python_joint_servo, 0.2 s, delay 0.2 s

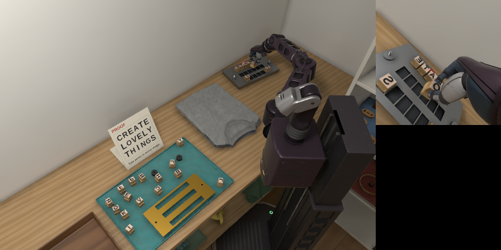R joints 89 125 -99 59 113 -48 -29, 64 -742 88, 0 0 -100, 70 -71 0, 7, tips 14 25 105, 14 51 106, 6 38 54, -9 35 48, -18 35 44. Torso joints 594. Base. Camera 384 696 1246, 1 -65 -76, -100 -3 1
arm.servo_j([1.557, 2.190, -1.734, 1.028, 1.972, -0.838, -0.512])
arm.gripper.move(0.007)
arm.move_thumb(0.014, 0.025, 0.105)
arm.move_index(0.014, 0.051, 0.106)
arm.move_middle(0.006, 0.038, 0.054)
arm.move_ring(-0.009, 0.035, 0.048)
arm.move_little(-0.018, 0.035, 0.044)
torso.move(0.594)
base.move(0.000, 0.000, 0.000)

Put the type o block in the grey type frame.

arm.servo_j([1.573, 2.143, -1.778, 0.856, 1.961, -0.810, -0.441])
arm.gripper.move(0.000)
arm.move_thumb(0.015, 0.034, 0.103)
arm.move_index(0.014, 0.042, 0.104)
arm.move_middle(0.006, 0.037, 0.054)
arm.move_ring(-0.009, 0.036, 0.048)
arm.move_little(-0.018, 0.035, 0.043)
